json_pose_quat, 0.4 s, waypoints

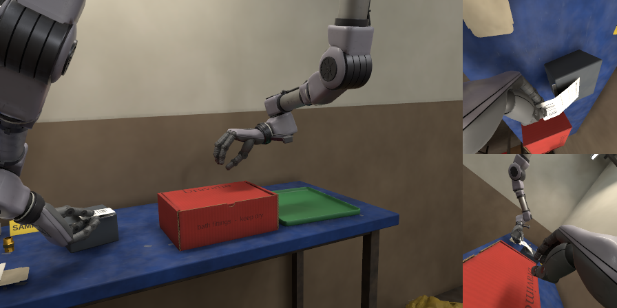R 375 -59 178, 0 61 -79, 0 79 61, 13, tips 15 33 125, 22 61 125, 5 61 126, -12 61 122, -31 62 109. L 332 311 97, 50 -87 -1, 1 0 100, 0, tips 15 -41 124, 21 -52 126, 5 -53 125, -11 -47 121, -28 -49 109. Base. Camera -540 352 367, 89 -42 -16, -43 -90 -3
{"right": {"position": [0.375, -0.059, 0.178], "rotation": [0.001, 0.001, -0.946, -0.325], "gripper": 0.013, "thumb": [0.015, 0.033, 0.125], "index": [0.022, 0.061, 0.125], "middle": [0.005, 0.061, 0.126], "ring": [-0.012, 0.061, 0.122], "little": [-0.031, 0.062, 0.109]}, "left": {"position": [0.332, 0.311, 0.097], "rotation": [0.682, 0.684, 0.185, 0.179], "gripper": 0.000, "thumb": [0.015, -0.041, 0.124], "index": [0.021, -0.052, 0.126], "middle": [0.005, -0.053, 0.125], "ring": [-0.011, -0.047, 0.121], "little": [-0.028, -0.049, 0.109]}, "base": [0.000, 0.000, 0.000]}

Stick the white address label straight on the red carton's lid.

{"right": {"rotation": [0.002, 0.000, -0.946, -0.325], "index": [0.022, 0.061, 0.126]}, "left": {"position": [0.315, 0.274, 0.164], "rotation": [0.679, 0.694, 0.214, 0.104], "thumb": [0.016, -0.049, 0.121], "index": [0.020, -0.045, 0.123], "middle": [0.005, -0.049, 0.124], "ring": [-0.010, -0.047, 0.121]}}
